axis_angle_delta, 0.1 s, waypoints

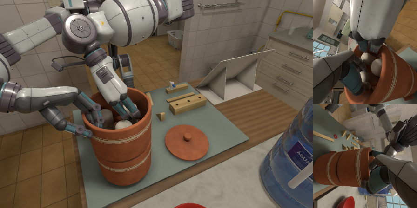R 903 -200 309, 50 50 -70, -65 76 8, 2, tips 23 49 152, 30 72 153, 7 72 157. L 825 -87 281, -11 36 -93, -97 -23 3, 39, tips 22 -29 153, 31 -87 154, 6 -91 155. Base. Camera 1247 -149 656, -71 28 -64, 35 94 2

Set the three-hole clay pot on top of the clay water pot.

right position: -0.3 -0.1 -0.4; rotation: -0.24 -0.46 -0.86 1.2; gripper: 0.0; thumb: 0.3 2.6 -1.2; index: -0.1 -1.3 -0.5; middle: 0.0 -1.9 -0.9
left position: -0.2 0.1 -0.4; rotation: -0.09 -0.48 -0.87 0.6; gripper: 2.5; thumb: 0.1 -3.0 -0.9; index: -0.2 1.9 -0.5; middle: 0.1 1.3 -0.4
base: 0.0 0.0 0.0
